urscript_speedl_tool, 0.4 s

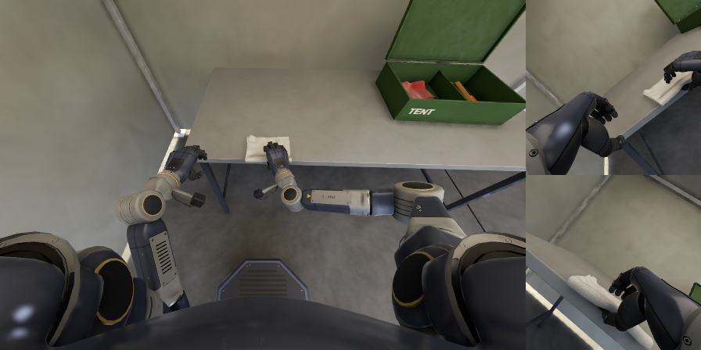R 21 557 450, -19 68 70, -18 -73 66, 36, tips 15 22 124, 21 72 125, 4 74 125, -13 71 122, -28 73 109. L -200 462 335, 9 87 49, -15 50 -85, 36, tips 15 -21 124, 21 -72 125, 4 -73 125, -12 -73 122, -28 -75 109. Base. Head 0 57. Camera 583, 0 84 54, 100 0 0

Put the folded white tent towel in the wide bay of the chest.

speedl(in_tool([-0.001, -0.004, -0.001, 0.01, 0.01, 0.01]), a=5) # right
rq_move(192) # right
set_thumb([0.000, 0.008, 0.000]) # right
set_index([0.000, -0.014, 0.000]) # right
set_middle([0.000, -0.016, 0.000]) # right
set_ring([0.000, -0.013, 0.000]) # right
set_little([0.002, -0.015, 0.000]) # right
speedl(in_tool([0.000, 0.000, 0.000, 0.00, 0.00, 0.00]), a=5) # left
rq_move(158) # left
set_thumb([0.000, 0.000, 0.000]) # left
set_index([0.000, 0.000, 0.000]) # left
set_middle([0.000, 0.000, 0.000]) # left
set_ring([0.000, 0.000, 0.000]) # left
set_little([0.000, 0.000, 0.000]) # left
set_base([0.000, 0.000, 0.000])
set_head([0.00, 0.00])
